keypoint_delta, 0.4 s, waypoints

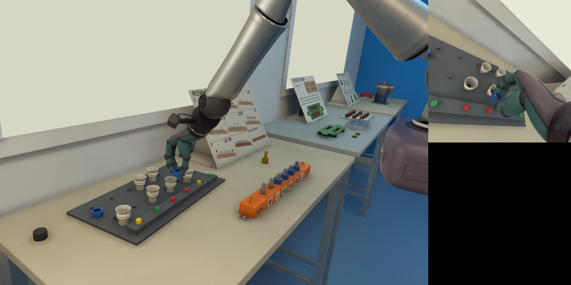R -80 333 806, 0 100 0, -70 0 72, 19, tips 15 30 124, 24 64 125, 7 63 125, -10 41 57, -22 42 52. Base. Camera 418, 2 29 96, 100 -6 0

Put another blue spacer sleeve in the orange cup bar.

R612495509490499511511499491t501514496i499492498m500493497r500500500l500500500 B500500500
